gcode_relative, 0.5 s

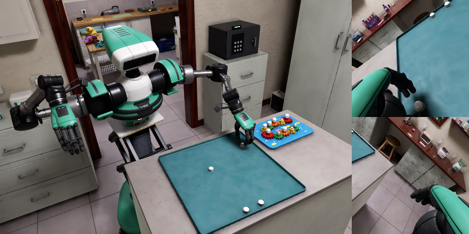R 359 -381 1148, 0 -1 -100, 100 -8 0, 96, tips 15 -12 123, 21 106 124, 4 106 125, -13 107 122, -28 104 102. L 526 304 913, 1 0 -100, -100 1 -1, 36, tips 15 -21 124, 24 -72 125, 6 -72 126, -10 -40 66, -21 -39 59. Base. Camera 1177 -467 1665, -72 45 -52, 57 82 -7

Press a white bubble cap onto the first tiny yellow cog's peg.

T2 G91 G1 X-1.1 Y1.5 Z-21.4 A0.0 B0.0 C0.0 S19.1
T2 M100 (thumb) 0.0 -8.6 0.0
T2 M100 (index) 0.0 7.5 0.0
T2 M100 (middle) 0.0 10.8 -0.5
